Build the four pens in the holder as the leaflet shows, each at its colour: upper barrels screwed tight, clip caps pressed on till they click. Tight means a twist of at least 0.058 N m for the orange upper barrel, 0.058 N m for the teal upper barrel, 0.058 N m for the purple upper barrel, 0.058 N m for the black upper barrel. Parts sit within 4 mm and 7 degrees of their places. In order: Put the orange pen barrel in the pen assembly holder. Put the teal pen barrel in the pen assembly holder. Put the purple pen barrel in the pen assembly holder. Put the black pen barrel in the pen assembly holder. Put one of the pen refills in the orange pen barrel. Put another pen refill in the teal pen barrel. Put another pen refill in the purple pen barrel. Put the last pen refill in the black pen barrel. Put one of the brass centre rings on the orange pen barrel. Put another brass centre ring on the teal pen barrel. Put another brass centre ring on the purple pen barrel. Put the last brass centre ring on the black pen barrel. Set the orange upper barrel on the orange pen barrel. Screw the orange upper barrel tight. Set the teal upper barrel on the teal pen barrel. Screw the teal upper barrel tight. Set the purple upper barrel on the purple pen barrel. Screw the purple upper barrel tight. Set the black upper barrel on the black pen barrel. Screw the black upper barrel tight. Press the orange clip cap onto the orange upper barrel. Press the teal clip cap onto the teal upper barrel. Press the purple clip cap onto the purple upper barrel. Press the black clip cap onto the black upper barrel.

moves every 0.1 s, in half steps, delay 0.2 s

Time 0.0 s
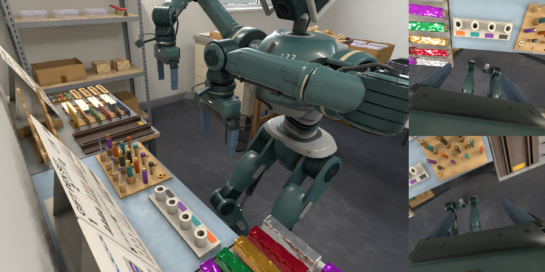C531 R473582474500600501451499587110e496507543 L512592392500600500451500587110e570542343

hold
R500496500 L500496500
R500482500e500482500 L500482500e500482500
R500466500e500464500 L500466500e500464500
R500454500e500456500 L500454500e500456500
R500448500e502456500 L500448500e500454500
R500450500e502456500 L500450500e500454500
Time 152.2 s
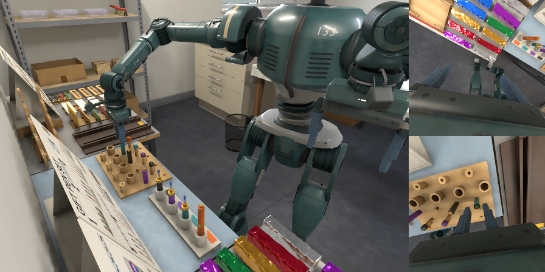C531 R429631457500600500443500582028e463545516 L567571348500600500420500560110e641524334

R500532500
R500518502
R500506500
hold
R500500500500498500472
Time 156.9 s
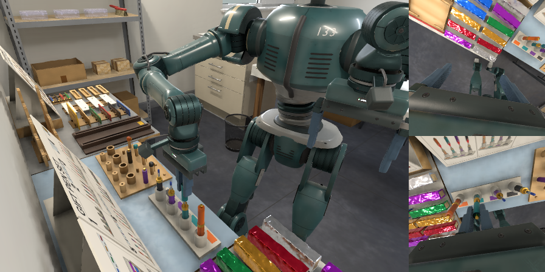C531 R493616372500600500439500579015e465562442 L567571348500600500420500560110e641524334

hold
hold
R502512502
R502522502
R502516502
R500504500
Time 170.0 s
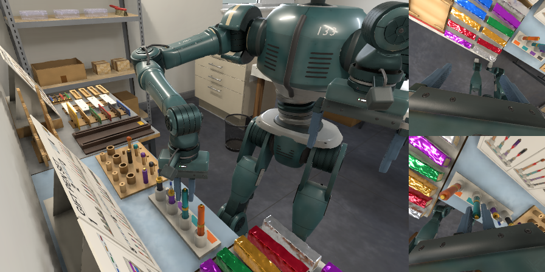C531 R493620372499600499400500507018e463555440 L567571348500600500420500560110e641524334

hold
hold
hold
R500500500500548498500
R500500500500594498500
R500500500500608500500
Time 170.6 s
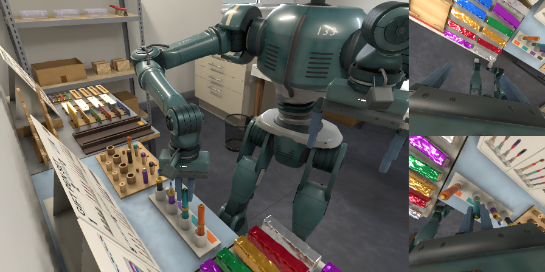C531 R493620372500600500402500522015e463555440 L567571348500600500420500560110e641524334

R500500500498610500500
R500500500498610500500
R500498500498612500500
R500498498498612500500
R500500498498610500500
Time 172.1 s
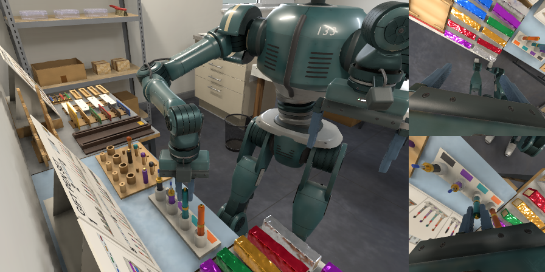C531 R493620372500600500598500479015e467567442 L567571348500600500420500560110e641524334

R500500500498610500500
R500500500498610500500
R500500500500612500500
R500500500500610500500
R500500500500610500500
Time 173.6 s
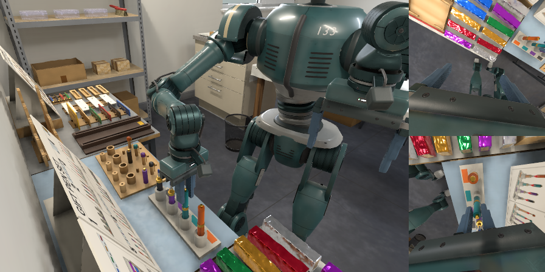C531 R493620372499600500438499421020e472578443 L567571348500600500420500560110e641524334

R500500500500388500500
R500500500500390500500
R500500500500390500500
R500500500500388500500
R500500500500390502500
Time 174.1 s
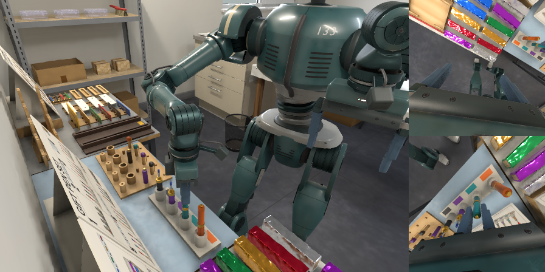C531 R493620372500600500536500407020e469572443 L567571348500600500420500560110e641524334

R500500500500388502500
R500500500502388500500
R500498500502388500500
R500500500500390500500
R500500500500388500500
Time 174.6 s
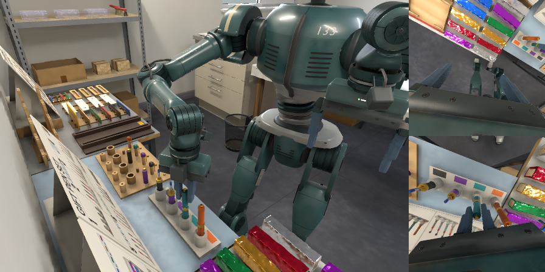C531 R493620372499600500599501485020e466566442 L567571348500600500420500560110e641524334

R498500500500390500500
R500498500500390500500
R500500500502390500500
R500500500502390500500
R500500498500388500500
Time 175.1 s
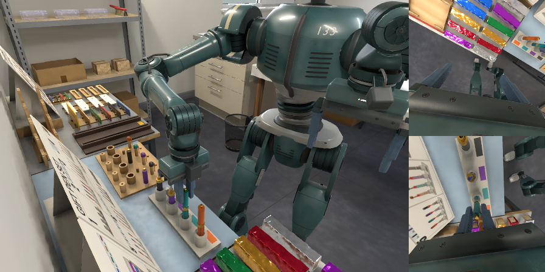C531 R493620372500600500563500578020e465562441 L567571348500600500420500560110e641524334

R500500500500390500500
R500500500500388500500
R500500500500390502500
R500500500500390502500
R500500500502390500500
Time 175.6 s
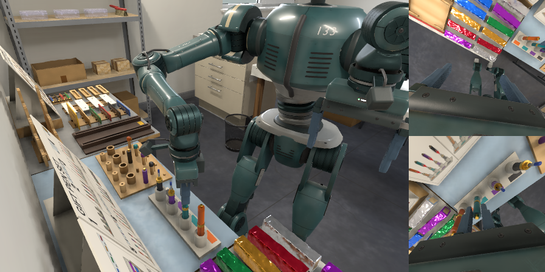C531 R493620372499600499464500593020e464558441 L567571348500600500420500560110e641524334

R500498500502390500500
R500500500500390500500
R500500500500396500500
R500500500502436500500
hold
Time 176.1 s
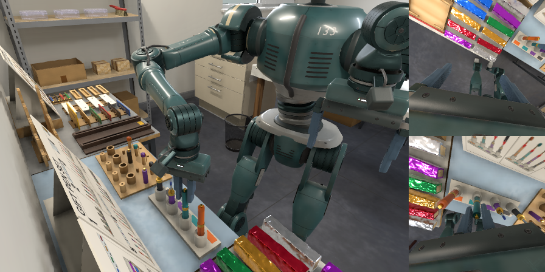C531 R493620372500600499401500517020e463555440 L567571348500600500420500560110e641524334

R500500500500498500500
R500500500500500500480
hold
hold
hold
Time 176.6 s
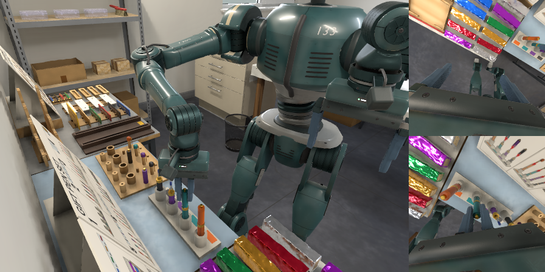C531 R493620372500600500400500507015e464554440 L567571348500600500420500560110e641524334

hold
hold
R500500500498546500500
R500500500498592500500
R500500500500610500500
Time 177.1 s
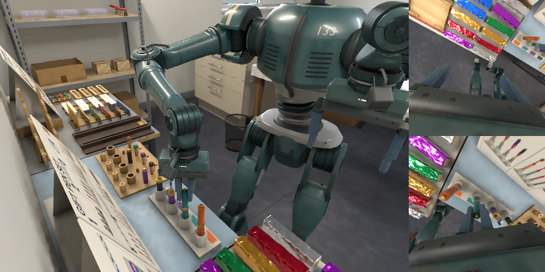C531 R493620372500600500402500521015e463555440 L567571348500600500420500560110e641524334

R500500500500612500500
R500500500498610500500
R500500500498610500500
R500500500498610500500
R500500500498610500500
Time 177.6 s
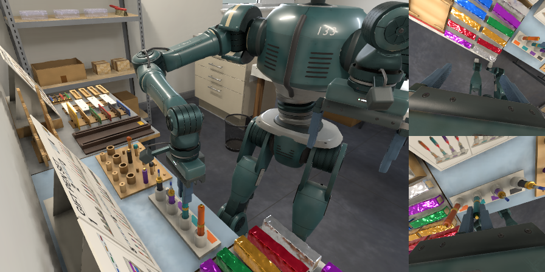C531 R493620372499600500469500595015e464558441 L567571348500600500420500560110e641524334

R500500500498610500500
R498500498498612500500
R498500498498610500500e506522503
R500500498498610500500
R500500500498610500500
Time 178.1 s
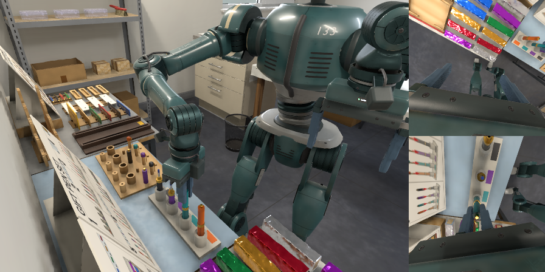C531 R493620372500600500567500575015e465562442 L567571348500600500420500560110e641524334

R500500500498610500500
R500500500498612500500
R500500498500612500500
R498500498500612500500
R498500500498610500500
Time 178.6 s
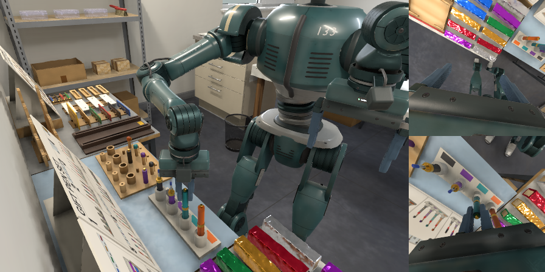C531 R493620372500600500598500479015e467567442 L567570348500600500420500560110e641524334

R500500500498612500500
R500500500500610502500
R500500500500612500500
R500500500498612500500
R500500500500612500500
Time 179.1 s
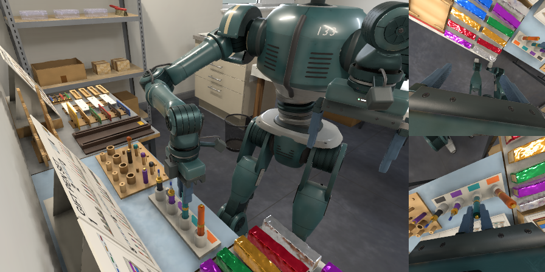C531 R493620372500600500532500405015e469572443 L567571348500600500420500560110e641524334

R500500500500612500500
R500500500500614500500
R500500500500604500500
R502500498498566500500
R502502498498524500500
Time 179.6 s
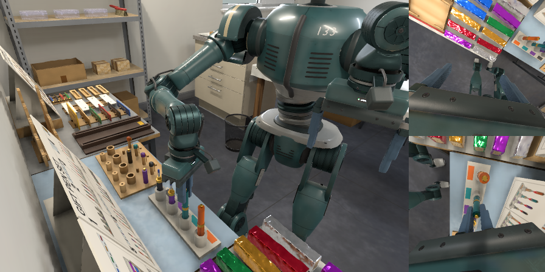C531 R493620373499600501435500424015e472578443 L567570348500600500420500560110e641524334

hold
hold
R502502498500498500500
R502502498500486500500
R502500498498474500500
R502492498498480500500
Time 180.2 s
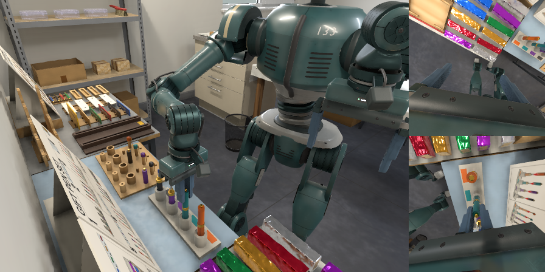C531 R493620372499600500429500430015e472578443 L567571348500600500420500560110e641524334

R502484498
R502486498
hold
R500498498
hold
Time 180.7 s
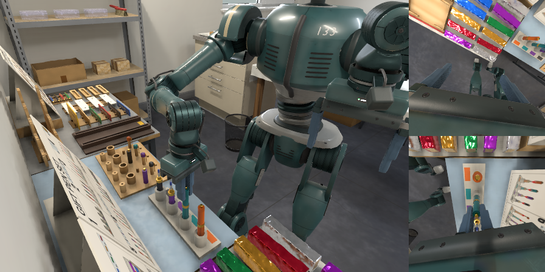C531 R493618372499600500437499422015e472577443 L567571348500600500420500560110e641524334

hold
R502508498
R502516498
R502516498
hold
hold
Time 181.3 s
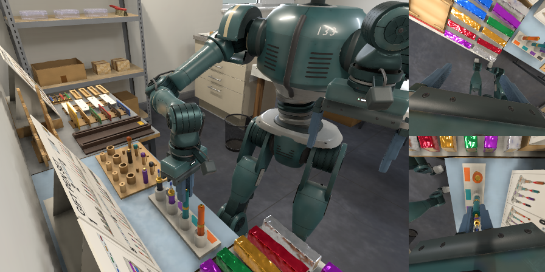C531 R493620372499600500437499422015e472578443 L567570348500600500420500560110e641524334

hold
R500500500498500498514
hold
hold
R500502500500500500500
hold
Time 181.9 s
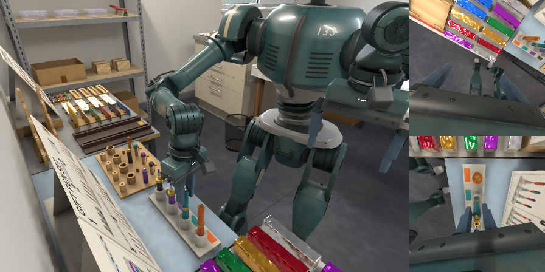C531 R493620372500600499437499422029e472578443 L567571348500600500420500560110e641524334

hold
hold
hold
R500478502
R497454504500498500500
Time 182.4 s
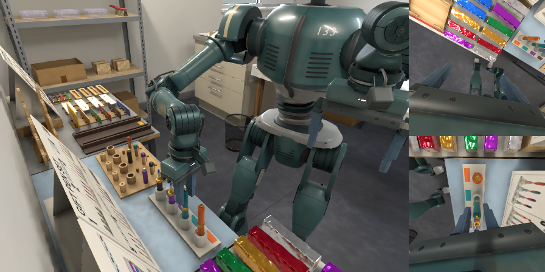C531 R493620372499600499437499422029e472578443 L567571348500600500420500560110e641524334

R490440512500484500500
R484440524500462500500e465450514
R477460531500430500500e453434529
R472486536502404500500e459448538
R473502538502396500500e473474540
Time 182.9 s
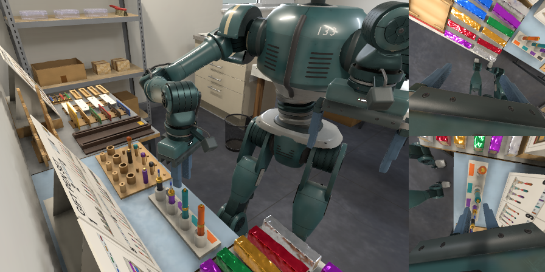C531 R489607377499600499463499407029e465567446 L567571348500600500420500560110e641524334

R474506536502392500500
R474510536502390500500
R474512536500390500500
R474514536500390500500
R472514534500392500500
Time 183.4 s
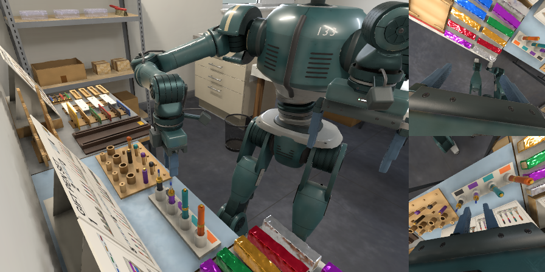C531 R482609387499600500560500420029e458562457 L567571348500600500420500560110e641524334

R472514534500392500500
R474516534502390500500
R474516534500390500500
R472516534500390500500
R474516534500390500500
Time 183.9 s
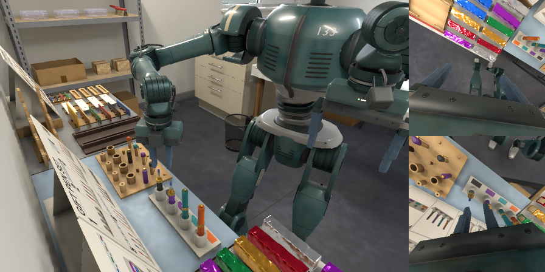C531 R475613396500600500599500510029e455559468 L567571348500600500420500560110e641524334

R474518534500390500500
R474518534502390500500
R474518532500390500500
R474518532500390500500
R476520533500392500500
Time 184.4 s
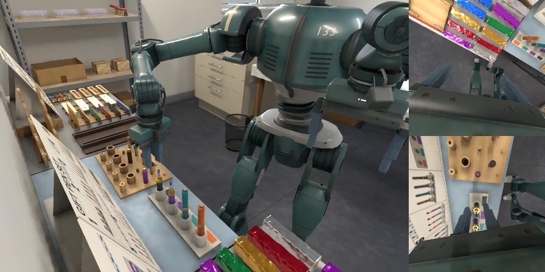C531 R467618405500600500541500591029e454557479 L567571348500600500420500560110e641524334

R477520531500394500500
R477522531502398500500
R477524531500420502500
R477526529500448500500
R482528523500474500500
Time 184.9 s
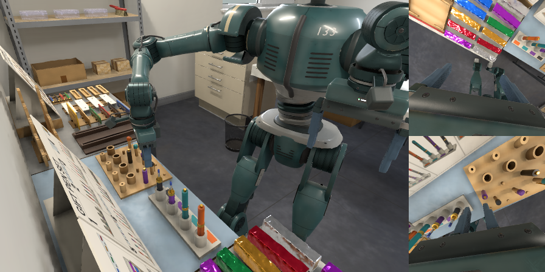C531 R461624414500600500452500588029e455555487 L567571348500600500420500560110e641524334

R489526514
R495518505
R498510502
R500504500
hold
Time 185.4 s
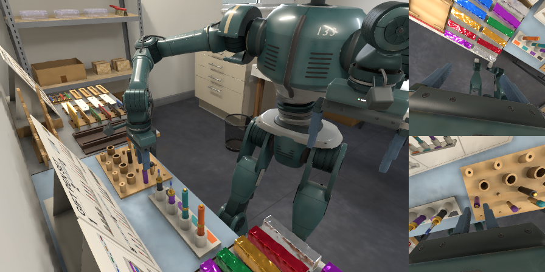C531 R458629417500600500442500582029e455556490 L567571348500600500420500560110e641524334

hold
R500514500
R500530500
R500542500
R500544500
R502532500
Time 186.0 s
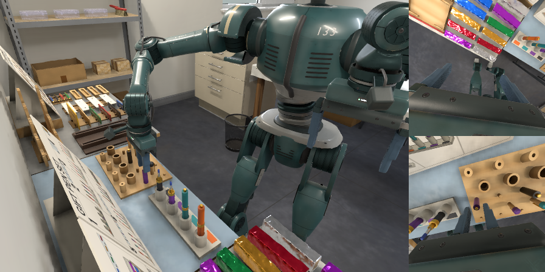C531 R458634417500600500443500582029e456558489 L567571348500600500420500560110e641524334

R500518500
hold
R500502500
R500500500500500500471
hold
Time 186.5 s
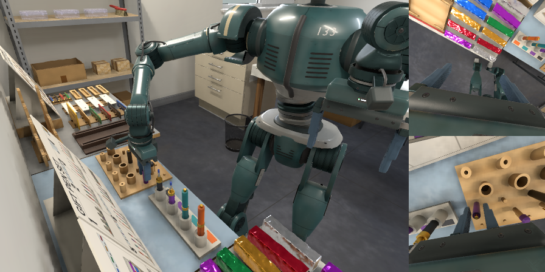C531 R458640417500600500443500582029e456560488 L567571348500600500420500560110e641524334

hold
hold
hold
hold
R500478500
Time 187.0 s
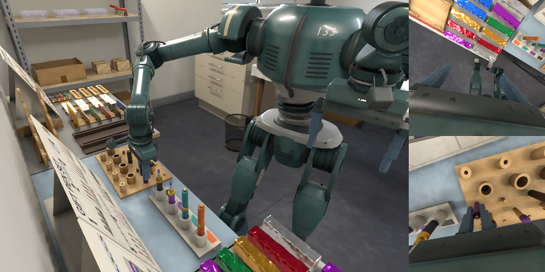C531 R458640417500600500443500582015e456560488 L567571348500600500420500560110e641524334

R502452498
R505424493500498500500
R511408486
R523404469500498500500
R536414453502496500500
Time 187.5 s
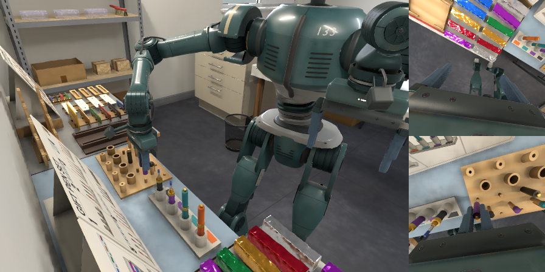C531 R459625416500600500442500581015e455555489 L567571348500600500420500560110e641524334

R547434437
R555450426500498500500
R559466423500498500500e500498413
R559478423e507500408
R552492432500498500500e511504421
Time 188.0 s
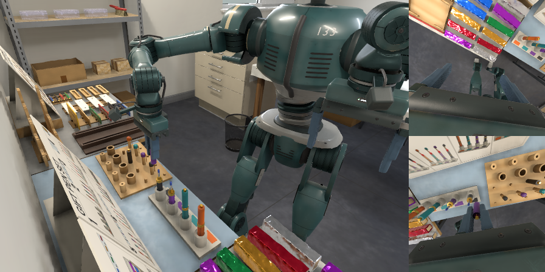C531 R473608399500600500440499580015e454554471 L567571348500600500420500560110e641524334

R544500442
R529510462498498500500
R515518480
R506518491
R503510496
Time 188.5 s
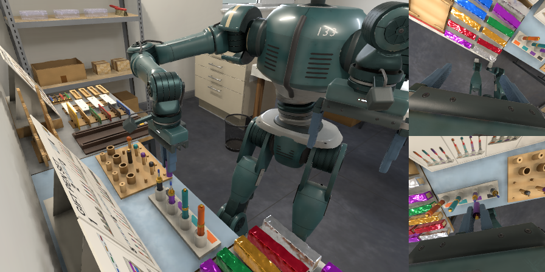C531 R483609386499600500439500579015e457555456 L567571348500600500420500560110e641524334

hold
hold
hold
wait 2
R500514500
R498528500
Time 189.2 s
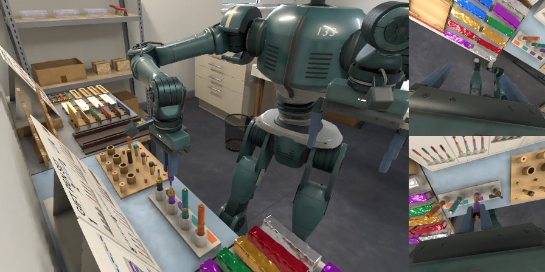C531 R483610385500600500439500579015e457556455 L567571348500600500420500560110e641524334

R498536500
R500532500
R502520500
R500506500
hold
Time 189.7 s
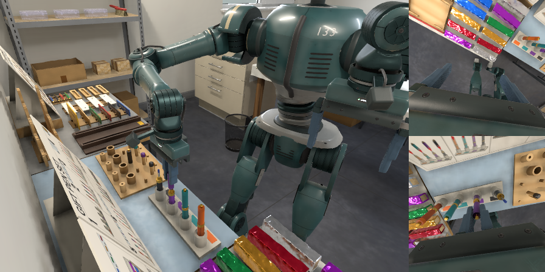C531 R483617385500600500439500579015e458559456 L567571348500600500420500560110e641524334

hold
R498510500
R498520498
R500516498
R500506500
hold
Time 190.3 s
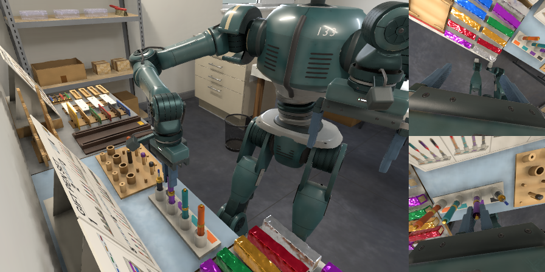C531 R483620385500600500439500579015e458560455 L567570348500600500420500560110e641524334

hold
R500504502
R502504502500508500500
R502504502500546500500
R500504500500588500500
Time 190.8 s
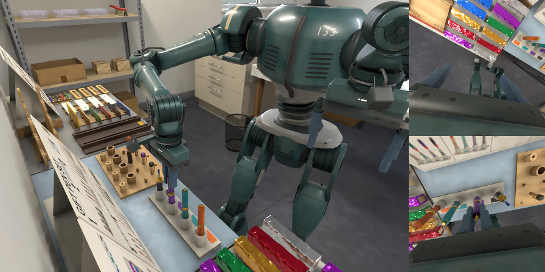C531 R483620385500600500439500579015e458560456 L567571348500600500420500560110e641524334

R500504500500608498500
R500504500500612498500
R502504500500612500500
R502504500498612500500
R502504500498610500500
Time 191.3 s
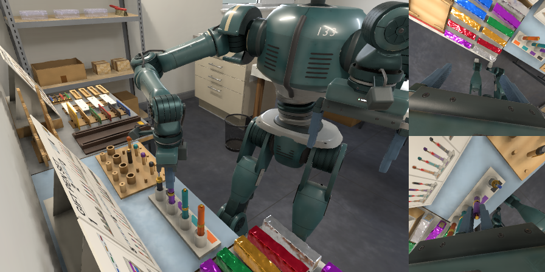C531 R483620385500600500521500598015e459563456 L567571348500600500420500560110e641524334

R500504500498612500500
R500504500500612500500
R500504500500610500500
R500504500500612500500
R500504500498614500500
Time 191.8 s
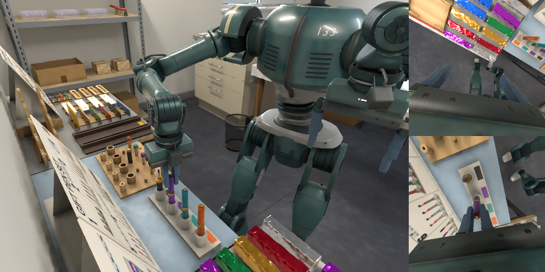C531 R483620385500600500595500532015e461568456 L567571348500600500420500560110e641524334

R500504500498614500500
R500504500500612500500
R500504498500612500500
R500504500500610500500
R498504500500610500500
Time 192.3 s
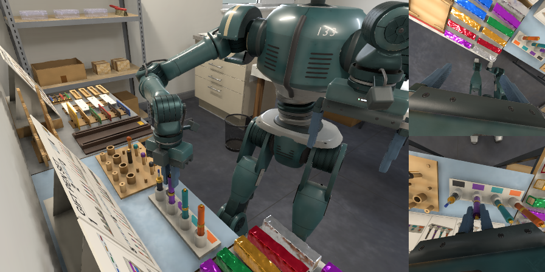C531 R483620385500600500575500433015e463573457 L567570348500600500420500560110e641524334

R498504500500614500500
R500504500500614502500
R500504500502612502500
R498504500502612500500
R498504502500604500514
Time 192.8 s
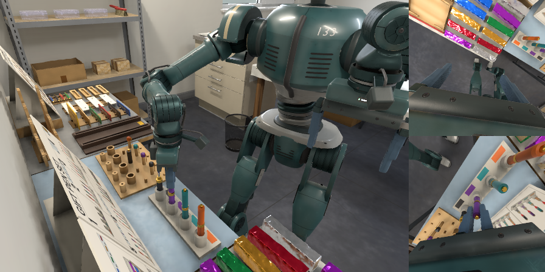C531 R483620385500600500480500402015e466578457 L567570348500600500420500560110e641524334

R500504502500564500505
R500502500500524500500
hold
R500500500500492500500
R500500500500452500500
